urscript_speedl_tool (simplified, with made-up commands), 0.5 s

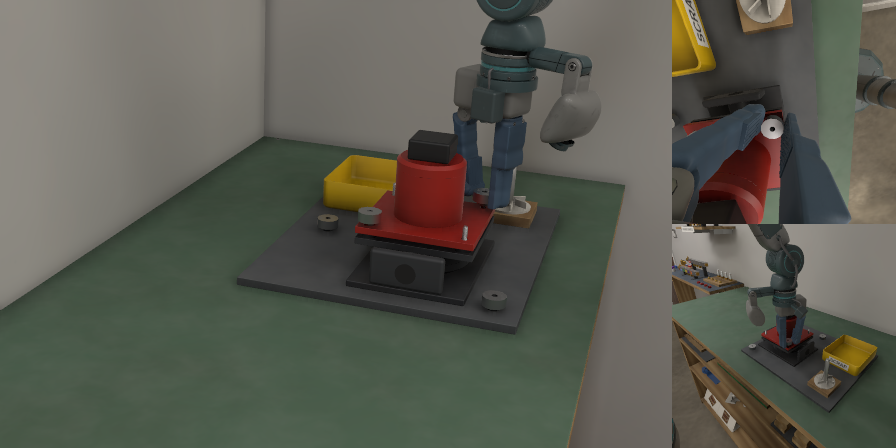R 206 398 1144, 0 100 0, 72 0 -69, 25. Camera 488, 1 36 93, 100 -4 0

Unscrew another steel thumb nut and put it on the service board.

speedl(in_tool([0.011, -0.008, -0.008, 0.00, -0.02, -0.99]), a=5)
rq_move(254)
